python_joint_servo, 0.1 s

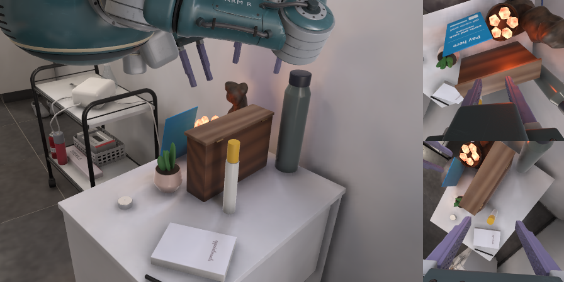R joints 73 43 -52 112 -89 109 28, 320 -142 377, 2 17 -98, 61 -78 -12, 80. L joints 66 44 -75 120 72 -74 161, 322 67 273, 16 -35 -92, 99 1 16, 41. Torso joints 648. Camera -247 -730 622, 54 69 -48, 80 -59 4
right.servo_j([1.275, 0.746, -0.915, 1.952, -1.561, 1.897, 0.494])
right.gripper.move(0.080)
left.servo_j([1.155, 0.774, -1.314, 2.090, 1.249, -1.291, 2.813])
left.gripper.move(0.041)
torso.move(0.648)

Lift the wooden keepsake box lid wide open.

right.servo_j([1.274, 0.746, -0.915, 1.952, -1.561, 1.896, 0.493])
left.servo_j([0.939, 0.851, -1.271, 1.965, 1.353, -0.973, 2.652])
left.gripper.move(0.001)
